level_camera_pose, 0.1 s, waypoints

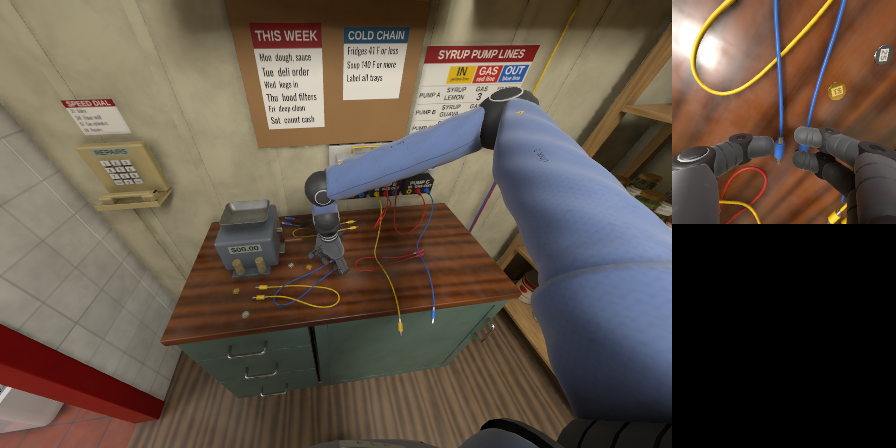R -12 662 533, 6 99 15, -63 -8 77, 21, tips 0 -22 158, 15 21 160, -15 21 160. Base. Camera 1603, 0 65 76, 100 0 0
R497665383506599515437492577021t500500500i500500500m500500500 B500500500

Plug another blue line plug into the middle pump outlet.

R498669384506599515437492577022
